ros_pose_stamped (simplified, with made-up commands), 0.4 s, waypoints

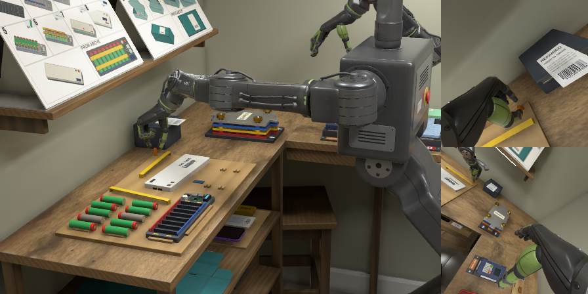R 268 -381 266, 0 0 -100, 100 0 0, 96, tips 15 -12 123, 21 106 124, 4 106 125, -13 107 122, -28 104 102. L 691 0 46, 0 1 -100, -100 -8 0, 9, tips 15 -30 124, 16 -64 126, 6 -44 74, -10 -40 66, -22 -39 60. Base. Camera -307 1585 721, 41 -84 -35, -90 -43 -3
right_pose: {position: {x: 0.2676, y: -0.3812, z: 0.2663}, orientation: {x: -0.707, y: -0.707, z: 0.000, w: 0.001}}
right_gripper: {position: 0.0960}
right_thumb: {thumb_x: 0.0149, thumb_y: -0.0120, thumb_z: 0.1231}
right_index: {index_x: 0.0211, index_y: 0.1056, index_z: 0.1242}
right_middle: {middle_x: 0.0039, middle_y: 0.1063, middle_z: 0.1253}
right_ring: {ring_x: -0.0125, ring_y: 0.1067, ring_z: 0.1216}
right_little: {little_x: -0.0282, little_y: 0.1044, little_z: 0.1022}
left_pose: {position: {x: 0.6911, y: 0.0002, z: 0.0458}, orientation: {x: -0.736, y: 0.677, z: 0.002, w: 0.002}}
left_gripper: {position: 0.0091}
left_thumb: {thumb_x: 0.0153, thumb_y: -0.0298, thumb_z: 0.1240}
left_index: {index_x: 0.0157, index_y: -0.0639, index_z: 0.1256}
left_middle: {middle_x: 0.0064, middle_y: -0.0438, middle_z: 0.0738}
left_ring: {ring_x: -0.0099, ring_y: -0.0402, ring_z: 0.0664}
left_little: {little_x: -0.0216, little_y: -0.0389, little_z: 0.0596}
base: {forward: 0.0000, left: 0.0000, turn_left: 0.000}

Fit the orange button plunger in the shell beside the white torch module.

right_pose: {position: {x: 0.2677, y: -0.3812, z: 0.2662}, orientation: {x: -0.707, y: -0.707, z: 0.000, w: 0.001}}
left_pose: {position: {x: 0.6904, y: 0.0002, z: 0.0361}, orientation: {x: -0.737, y: 0.676, z: 0.002, w: 0.002}}
left_gripper: {position: 0.0019}
left_thumb: {thumb_x: 0.0153, thumb_y: -0.0338, thumb_z: 0.1240}
left_index: {index_x: 0.0157, index_y: -0.0568, index_z: 0.1257}
left_middle: {middle_x: 0.0063, middle_y: -0.0439, middle_z: 0.0740}
left_little: {little_x: -0.0212, little_y: -0.0389, little_z: 0.0591}
